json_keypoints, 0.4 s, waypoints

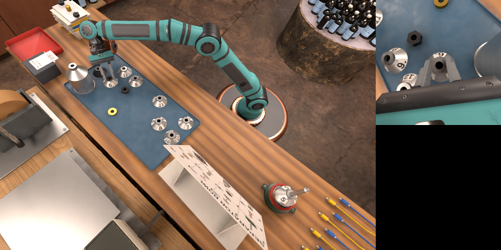R 878 -396 44, 9 64 -76, 99 -15 0, 31. Base. Camera 961 377 874, -31 -35 -88, -84 53 8
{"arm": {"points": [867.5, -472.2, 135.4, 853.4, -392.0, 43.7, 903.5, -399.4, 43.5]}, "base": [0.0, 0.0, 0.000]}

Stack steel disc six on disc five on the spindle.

{"arm": {"points": [859.0, -453.0, 183.4, 849.7, -373.0, 92.1, 890.1, -379.0, 91.9]}, "base": [0.0, -0.1, 0.000]}
